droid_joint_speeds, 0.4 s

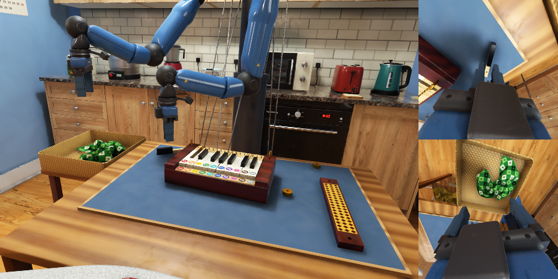R joints -6 35 78 0 -114 36, 623 -160 227, 0 0 -100, -50 -87 0, 94. L joints -19 0 102 0 -102 3, 416 99 77, 0 1 -100, -28 -96 -1, 19. Torso joints 768. Base. Camera 886 913 401, -60 -73 -33, -78 63 3

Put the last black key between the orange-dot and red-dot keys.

[0.00, 0.00, 0.00, 0.00, 0.00, 0.00, 0.00, -0.04, 0.00, -0.14, -0.01, 0.13, 0.00, 0.80, 0.000, 0.000, 0.000, 0.000]
